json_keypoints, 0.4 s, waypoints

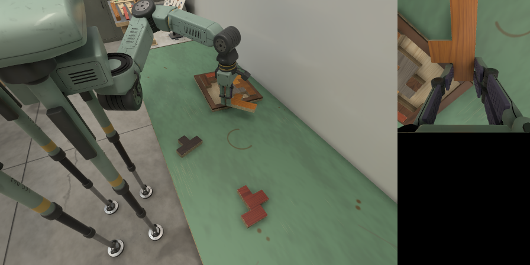R 628 -18 93, 12 -1 -99, -78 -61 -9, 35. Base. Camera 270 -562 598, 24 62 -75, 92 -39 -2
{"arm": {"points": [613.4, -17.0, 211.6, 649.5, -0.9, 95.1, 606.6, -34.5, 90.0]}, "base": [0.0, 0.0, 0.000]}

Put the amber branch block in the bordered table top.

{"arm": {"points": [644.8, 25.7, 206.5, 652.2, 34.8, 86.7, 644.2, 16.4, 86.5]}}
